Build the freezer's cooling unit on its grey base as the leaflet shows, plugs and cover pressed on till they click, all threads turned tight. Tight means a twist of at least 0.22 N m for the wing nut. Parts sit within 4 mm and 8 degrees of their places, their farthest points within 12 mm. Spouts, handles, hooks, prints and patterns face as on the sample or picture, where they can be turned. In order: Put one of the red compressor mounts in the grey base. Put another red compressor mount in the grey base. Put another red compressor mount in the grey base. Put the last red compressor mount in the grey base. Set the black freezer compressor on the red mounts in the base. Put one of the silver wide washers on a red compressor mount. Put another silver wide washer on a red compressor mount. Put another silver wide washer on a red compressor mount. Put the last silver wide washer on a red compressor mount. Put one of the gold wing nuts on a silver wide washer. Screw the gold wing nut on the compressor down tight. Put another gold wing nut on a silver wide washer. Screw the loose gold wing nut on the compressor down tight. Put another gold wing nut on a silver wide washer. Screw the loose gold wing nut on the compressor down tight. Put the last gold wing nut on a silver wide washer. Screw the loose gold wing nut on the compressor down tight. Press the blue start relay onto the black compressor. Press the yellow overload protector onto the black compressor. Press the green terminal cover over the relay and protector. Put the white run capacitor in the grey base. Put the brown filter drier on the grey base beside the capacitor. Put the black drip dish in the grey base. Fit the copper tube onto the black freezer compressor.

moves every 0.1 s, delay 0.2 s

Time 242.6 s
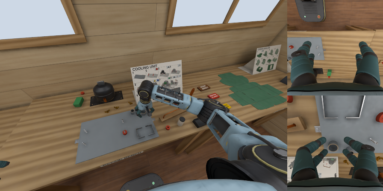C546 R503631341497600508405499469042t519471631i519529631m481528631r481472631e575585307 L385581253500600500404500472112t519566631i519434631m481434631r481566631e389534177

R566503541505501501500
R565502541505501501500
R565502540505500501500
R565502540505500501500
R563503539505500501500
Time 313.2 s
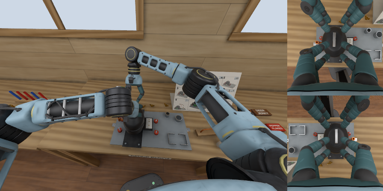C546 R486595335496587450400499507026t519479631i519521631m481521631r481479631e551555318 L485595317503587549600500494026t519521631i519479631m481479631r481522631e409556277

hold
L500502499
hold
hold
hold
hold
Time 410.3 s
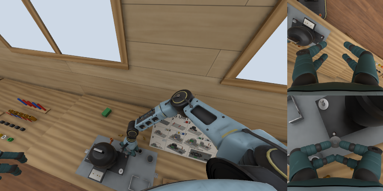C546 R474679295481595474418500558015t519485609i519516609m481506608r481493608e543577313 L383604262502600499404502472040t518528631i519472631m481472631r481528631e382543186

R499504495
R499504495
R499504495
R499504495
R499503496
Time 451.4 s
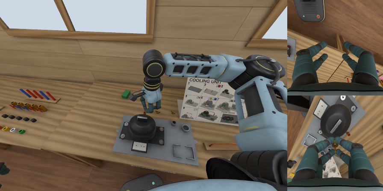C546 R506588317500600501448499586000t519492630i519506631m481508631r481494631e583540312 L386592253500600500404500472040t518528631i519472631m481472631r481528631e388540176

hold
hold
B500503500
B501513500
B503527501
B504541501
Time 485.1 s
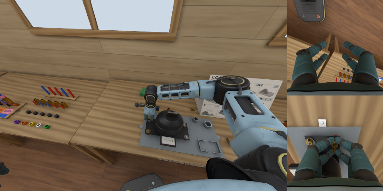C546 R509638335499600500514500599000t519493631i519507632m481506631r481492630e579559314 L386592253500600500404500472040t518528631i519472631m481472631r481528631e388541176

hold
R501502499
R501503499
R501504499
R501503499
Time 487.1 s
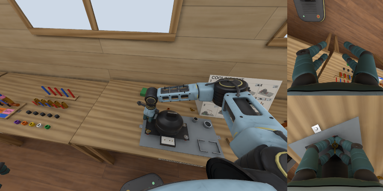C546 R509641335499600501554500584000t519492631i519506631m481506631r481492630e579562314 L386592253500600500404500472040t518528631i519472631m481472631r481528631e388541176

R501501499500515500500t500504498i500493497m500494497r500506497
Rt500499500i500501500m500501500r500499500
R501500499t500497500i500503500m500503500r500497500
R501498499t500499500i500501500m500500499r500499500
R501492499t500498500i500502500m500501500r500498500
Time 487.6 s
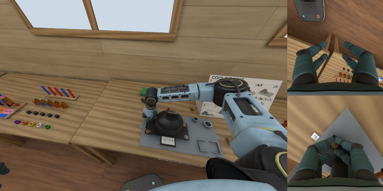C546 R509641335499600501580500560001t519491631i519508632m481509631r481491631e579562314 L386592253500600500404500472040t518528631i519472631m481472631r481528631e388541176

R500485499499502498500t500491500i500510499m500509500r500491500
R498483497497507492500t500480500i500522500m500525500r500478501
R496485496493512485500m500521500r500481501
R495491496490516481500t500488500i500514500m500514500r500487500
R494495497488518479500i500506499
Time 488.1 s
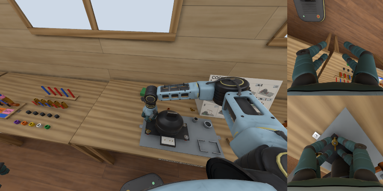C546 R509638335502600500582498558020t519481631i519517632m481517631r481482631e578560315 L386592253500600500404500472040t518528631i519472631m481472631r481528631e388541176

R494498496487518479500m500501500
R494500495486517480500r500499500
R495501495485516482500
R496504495485514484500
R497509496487511488500
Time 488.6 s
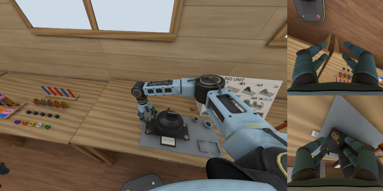C546 R507635333528594479591481538045t519469631i519531631m481531631r481469631e561561318 L386592253500600500404500472040t518528631i519472631m481472631r481528631e388541176

R498515497490508491500
R499517498
R501515499498502498500
R502510499
hold
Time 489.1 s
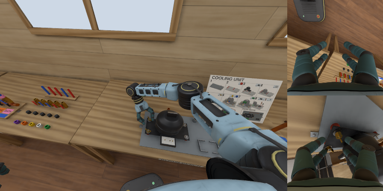C546 R506640331539581457591470527046t519469631i519531631m481531631r481469631e545569316 L387592252500600500404500472040t518528631i519472631m481472631r481528631e388541176

hold
hold
hold
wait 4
R504499498
R506499495
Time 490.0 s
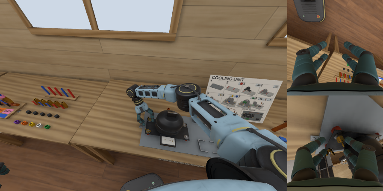C546 R506642331539581457592470527046t519469631i519531631m481531631r481469631e545570316 L386592252500600500404500472040t518528631i519472631m481472631r481528631e388541176

R505499487
R500499481
R493499479
R486500483
R480500491
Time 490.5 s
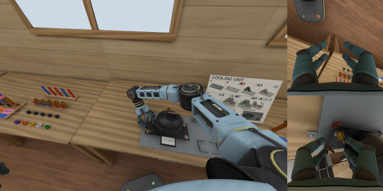C546 R506642326539582457592470527047t519469631i519532631m481531631r481469631e548570317 L386592252500600500404500472040t518528631i519472631m481472631r481528631e388541176

R478500499i500497500
R480499508i500496500
R484500515i500494500
R492500521
R501500523i500493499
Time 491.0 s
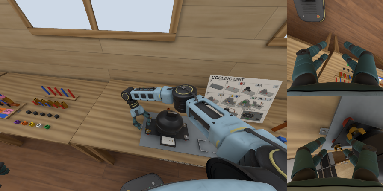C546 R498642326539581457592470527050t519469631i519535631m481531631r481469631e541571315 L386592253500600500404500472040t518528631i519472631m481472631r481528631e388541176

R511500521i500495499
R518500516e503496503
R523500507i500502500
R525500499i500505501
R523500489i500507501
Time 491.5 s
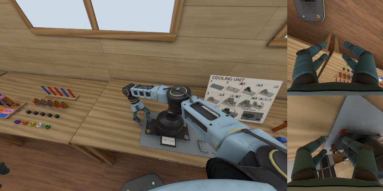C546 R501642334539581457592470527039t519469631i519524630m481531631r481469631e538570314 L387592253500600500404500472040t518528631i519472631m481472631r481528631e388541176

R518500483i500508501
R510500478i500510502
R502499476i500508501
R493499478i500506501
R485499482
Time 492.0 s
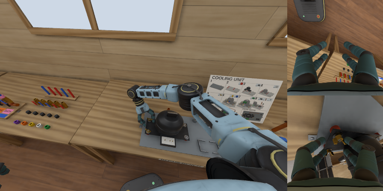C546 R507642329539582458591470527046t519469631i519531631m481531631r481469631e547569316 L387592252500600500404500472040t518528631i519472631m481472631r481528631e388541175

R479500490i500499500
R478500498i500496500
R480500507i500494500
R484500514i500492500
R492500520i500491500
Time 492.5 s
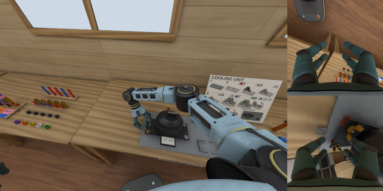C546 R500642324539581457592470527053t519469631i519538632m481531631r481469631e544570316 L386592253500600500404500472040t518528631i519472631m481472631r481528631e388541176

R499500523i500490499
R509501522i500492499
R517500517i500496499
R523500509
R525499500i500503500e524494508
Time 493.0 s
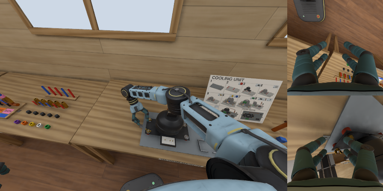C546 R499642333539581457592470527040t519469631i519525630m481531631r481469631e536571313 L387592253500600500404500472040t518528631i519472631m481472631r481528631e388541176

R523500491i500506501
R519500484i500508501
R512500478i500511502
R504500475i500509502
R494499477i500507501
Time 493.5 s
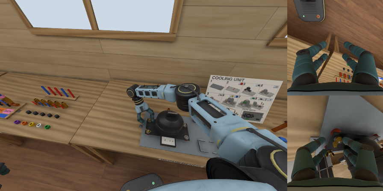C546 R507643331539582458591470527042t519469631i519527630m481531631r481469631e545570316 L387592252500600500404500472040t518528631i519472631m481472631r481528631e388541175

R486499481
R479500489
R477500497i500497500
R479500506i500495500
R484499514i500492500
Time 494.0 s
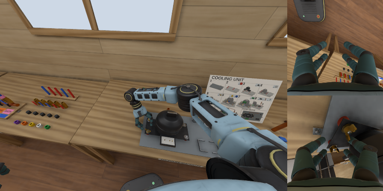C546 R501643324539581457592470527053t519469631i519539632m481531631r481469631e544571316 L386592252500600500404500472040t518528631i519472631m481472631r481528631e388541176

R491500520i500491499
R499500523i500489499
R508501522i500491499
R516500518i500495499
R522500510i500499500
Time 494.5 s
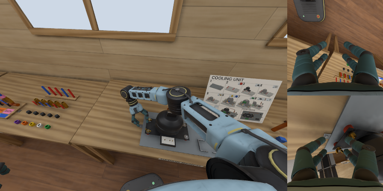C546 R497643331539581457592470527044t519469631i519529631m481531631r481469631e536572314 L386592253500600500404500472040t518528631i519472631m481472631r481528631e388541176

R525499501i500503501
R523499492i500506501e528494508
R520500484i500508501e529495507
R513500479i500510502e522496505
R505500475i500510502e515499503
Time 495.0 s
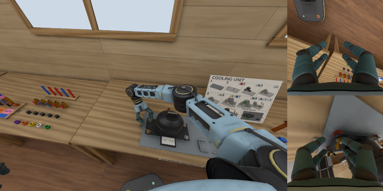C546 R506643332539582458591470527039t519469631i519524630m481531631r481469631e544570316 L387592252500600500404500472040t518528631i519472631m481472631r481528631e388541175

R495499477i500507501
R487500481
R480500488
R478500496i500497500
R479499505i500495500
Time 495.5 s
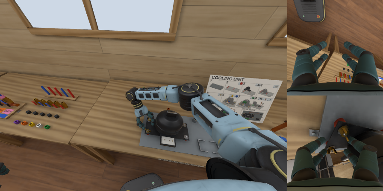C546 R504643325539582458591470527052t519469631i519537632m481531631r481469631e547569317 L386592252500600500404500472040t518528631i519472631m481472631r481528631e388541176

R483499512i500493500
R490500519i500491499
R497501522i500490499
R506501522i500491499
R515501519i500495499
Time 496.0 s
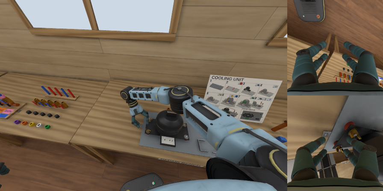C546 R497643329539581457592470527046t519469631i519532631m481531631r481469631e536571314 L386592253500600500404500472040t518528631i519472631m481472631r481528631e388541176

R522500511
R525499503i500503500
R523499492i500505501
R520499484i500508502e527495508
R512500482i500510502
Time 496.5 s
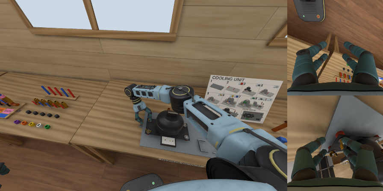C546 R504643334539581457592470527038t519469631i519523629m481531631r481469631e539571314 L387592252500600500404500472040t518528631i519472631m481472631r481528631e388541176

R505500484i500510502
Ri500507501
hold
hold
hold
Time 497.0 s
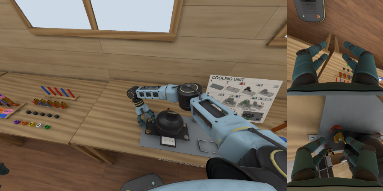C546 R507643329539582458591470527048t519469631i519534631m481531631r481469631e547569316 L386592252500600500404500472040t518528631i519472631m481472631r481528631e388541175

Ri500499500
R501498498t500506500i500501500m500494500r500506500
R501493498t500504499i500495499m500494499r500505499
R501487499500498501500t500515496i500475494m500477493r500523493
R502483501503491505500t500526489i500455482m500461481r500539481
R502483503507483509500t500532483i500445469m500454469r500546469
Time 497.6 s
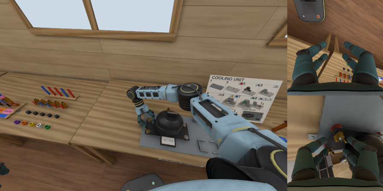C546 R507642329539581457591470527046t519474631i519536631m481526631r481474631e548569317 L386592252500600500404500472040t518528631i519472631m481472631r481528631e388541176

R502487503509476514500t500519490i500459477m500472481r500529481
R504492505509472516500t500485509i500514508m500515508r500485508
R505495507508471518500
R507498507506470519500t500487507i500515508m500515507r500485507e532487500
R506498507504472518500e531491498
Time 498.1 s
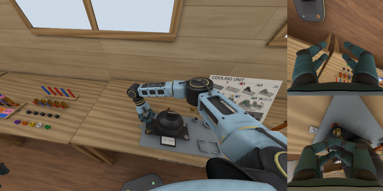C546 R507637331536590474586479547000t519493624i519505623m481506624r481494624e556564318 L386592252500600500404500472040t518528631i519472631m481472631r481528631e388541176

R506498505502474516500m500503501r500497501e528493497
R504498504501480513500
R503499503500486509500
Ri500499500
R502500500499497502500t500501500m500499500r500501500
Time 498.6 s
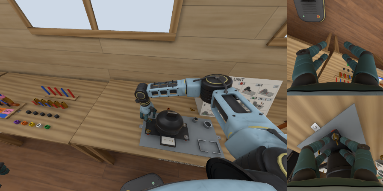C546 R509636334519598492564494577024t519480631i519520631m481520631r481480631e568560317 L386592253500600500404500472040t518528631i519472631m481472631r481528631e388541176

hold
hold
hold
hold
hold
R501502499500496500500
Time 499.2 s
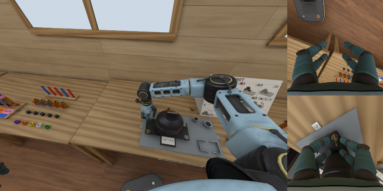C546 R509636334515598492559497581022t519481631i519519631m481519631r481481631e571560317 L386592253500600500404500472040t518528631i519472631m481472631r481528631e388541176

R501504500499492501500
R501509500498487501500
R501512500498486502500
R501513499499489501500
R501511499499494501500t500505500i500495500m500495500r500505500
R501507499
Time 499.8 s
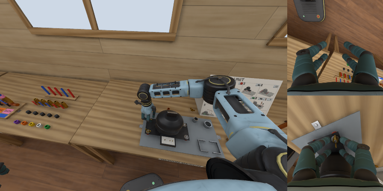C546 R509639335516598492549500587022t519481631i519519631m481519631r481481631e570561317 L386592253500600500404500472040t518528631i519472631m481472631r481528631e388541176

R501504499500499500500t500505500i500495500m500495500r500505500
Rt500505500i500495500m500495500r500505500
R501501499t500505500i500495500m500495500r500505500
Rt500505500i500495500m500495500r500505500
Rt500505500i500495500m500495500r500505500
